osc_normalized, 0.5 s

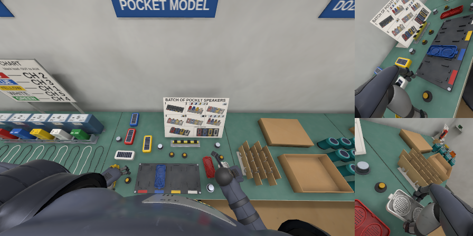R 306 -240 74, 0 0 -100, 48 -87 0, 53, tips 15 14 124, 23 81 125, 6 81 125, -10 42 56, -22 42 51. L 156 323 105, 0 0 -100, -93 38 0, 82, tips 15 2 125, 24 -96 126, 6 -95 125, -10 -40 66, -22 -39 59. Base. Camera 121 14 801, 57 11 -81, 19 -98 0

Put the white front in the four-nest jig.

[-0.035, 0.158, 0.001, 0.003, 0.005, 0.588, 0.21, 0.000, 0.000, 0.000, 0.000, 0.000, 0.000, 0.000, 0.000, 0.000, 0.000, 0.000, 0.000, 0.000, 0.000, 0.000, 0.014, 0.104, -0.028, -0.002, 0.004, 0.560, -0.71, 0.000, 0.000, 0.000, 0.000, 0.000, 0.000, 0.000, 0.000, 0.000, 0.000, 0.000, 0.000, 0.000, 0.000, 0.000, 0.000, 0.000, 0.000]
